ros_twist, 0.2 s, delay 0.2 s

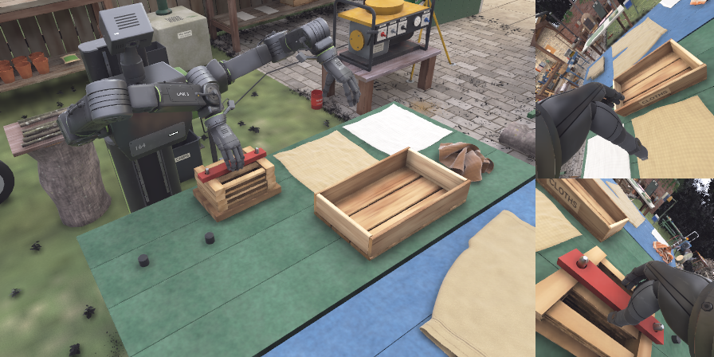R 386 124 128, 1 -1 -100, 100 -1 1, 52, tips 13 7 105, 17 72 106, 4 72 106, -11 72 102, -23 73 92. L 477 455 251, 0 -1 -100, -98 -21 0, 81, tips 13 10 103, 18 -89 104, 3 -90 105, -11 -90 102, -24 -88 86. Base. Camera 1329 -386 858, -67 44 -60, 59 80 -6

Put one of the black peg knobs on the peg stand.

right_twist: {linear: {x: 0.030, y: -0.014, z: 0.082}, angular: {x: 0.01, y: 0.02, z: 0.09}}
right_gripper: {position: 0.066}
right_thumb: {thumb_x: -0.001, thumb_y: -0.016, thumb_z: 0.000}
right_index: {index_x: 0.000, index_y: 0.015, index_z: 0.000}
right_middle: {middle_x: 0.000, middle_y: 0.014, middle_z: 0.000}
right_ring: {ring_x: 0.000, ring_y: 0.016, ring_z: 0.000}
right_little: {little_x: -0.005, little_y: 0.021, little_z: -0.008}
left_twist: {linear: {x: 0.000, y: 0.000, z: 0.000}, angular: {x: 0.00, y: 0.00, z: 0.00}}
left_gripper: {position: 0.081}
left_thumb: {thumb_x: 0.000, thumb_y: 0.000, thumb_z: 0.000}
left_index: {index_x: 0.000, index_y: 0.000, index_z: 0.000}
left_middle: {middle_x: 0.000, middle_y: 0.000, middle_z: 0.000}
left_ring: {ring_x: 0.000, ring_y: 0.000, ring_z: 0.000}
left_little: {little_x: 0.000, little_y: 0.000, little_z: 0.000}
cmd_vel: {linear: {x: 0.000, y: 0.000}, angular: {z: 0.00}}
